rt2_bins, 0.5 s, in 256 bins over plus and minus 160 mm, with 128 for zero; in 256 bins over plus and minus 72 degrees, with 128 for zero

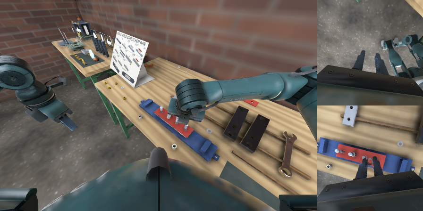R 381 -101 109, 40 -14 -90, -31 -95 1, 18. L 330 330 128, 0 0 -100, -45 -89 -1, 29. Base. Head 0 46. Camera 110 1 457, 70 0 -72, 0 -100 0

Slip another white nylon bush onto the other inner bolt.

0 128 143 127 128 128 132 255 128 128 128 128 128 128 187 128 128 128 128 128
